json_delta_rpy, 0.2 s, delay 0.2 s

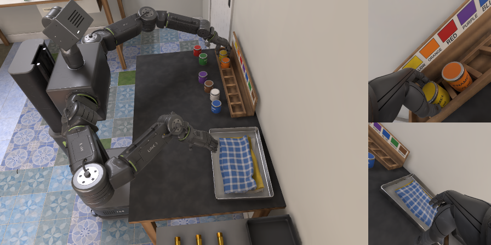R 499 -291 151, 6 0 -100, 100 0 6, 72, tips 13 -3 104, 17 82 105, 3 82 105, -11 82 102, -23 82 89. L 703 379 48, 8 0 -100, -100 0 -8, 39, tips 13 -13 104, 18 -66 105, 3 -64 105, -10 -58 102, -23 -60 92. Base. Camera 431 -829 998, 1 62 -79, 100 -8 -5

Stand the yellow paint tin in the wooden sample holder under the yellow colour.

{"left": {"grip": 0.56, "thumb": {"thumb_x": -0.2, "thumb_y": 2.3, "thumb_z": 0.1}, "index": {"index_x": 0.2, "index_y": -2.0, "index_z": 0.1}, "middle": {"middle_x": -0.2, "middle_y": -1.9, "middle_z": 0.2}, "ring": {"ring_x": 0.0, "ring_y": -2.0, "ring_z": 0.0}, "little": {"little_x": 0.0, "little_y": -1.0, "little_z": 0.0}}}
